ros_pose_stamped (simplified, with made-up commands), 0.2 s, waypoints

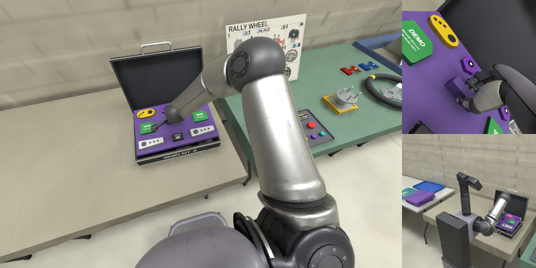R 562 -2 117, 8 -2 -100, 99 9 8, 11, tips 13 28 104, 17 51 105, 3 51 105, -10 50 102. Base. Head -14 57. Camera 120 -18 663, 52 -13 -84, -25 -97 0
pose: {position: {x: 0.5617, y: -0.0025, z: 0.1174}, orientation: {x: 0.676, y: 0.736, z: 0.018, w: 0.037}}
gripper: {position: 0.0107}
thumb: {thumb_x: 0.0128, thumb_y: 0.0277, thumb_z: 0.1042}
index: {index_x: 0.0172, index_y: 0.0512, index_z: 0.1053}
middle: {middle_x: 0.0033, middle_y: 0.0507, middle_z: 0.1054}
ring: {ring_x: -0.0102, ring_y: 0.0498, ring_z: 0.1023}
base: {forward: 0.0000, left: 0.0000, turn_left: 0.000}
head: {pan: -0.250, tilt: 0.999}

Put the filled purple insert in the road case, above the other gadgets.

pose: {position: {x: 0.5625, y: 0.0001, z: 0.1085}, orientation: {x: 0.674, y: 0.738, z: 0.020, w: 0.039}}
gripper: {position: 0.0000}
thumb: {thumb_x: 0.0116, thumb_y: 0.0478, thumb_z: 0.0962}
index: {index_x: 0.0166, index_y: 0.0395, index_z: 0.1010}
middle: {middle_x: 0.0039, middle_y: 0.0449, middle_z: 0.1023}
ring: {ring_x: -0.0105, ring_y: 0.0467, ring_z: 0.1011}
base: {forward: 0.0000, left: 0.0001, turn_left: 0.000}
